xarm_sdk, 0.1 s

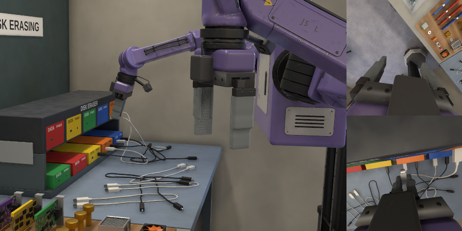R 589 -433 1028, 27 -3 -96, -10 -99 0, 16. L 258 522 1161, 0 0 -100, 48 -88 0, 94. Base. Camera 288 1199 1292, 6 -99 -16, -100 -6 2
right.set_servo_cartesian([589.0, -433.0, 1027.8, -180.0, -15.5, -5.8])
right.set_gripper_position(143)
left.set_servo_cartesian([257.5, 521.6, 1160.5, 180.0, 0.0, 28.9])
left.set_gripper_position(850)
base.move(0.0, 0.0, 0.0)

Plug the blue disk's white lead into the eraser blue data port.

right.set_servo_cartesian([605.2, -435.4, 1026.7, -180.0, -15.5, -7.3])
right.set_gripper_position(0)
left.set_servo_cartesian([257.3, 521.6, 1160.6, 179.9, 0.0, 28.9])
